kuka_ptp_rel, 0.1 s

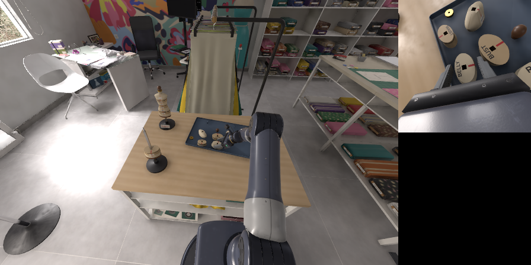R joints 5 72 63 61 51 62, 665 96 781, 23 66 -72, 94 -34 -1, 60. Torso joints 507. Base. Head 6 45. Camera 22 161 1534, 70 7 -71, 10 -100 0

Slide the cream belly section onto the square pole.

PTP_REL {A1 0.02, A2 0.33, A3 -0.06, A4 0.18, A5 -0.12, A6 -0.32}
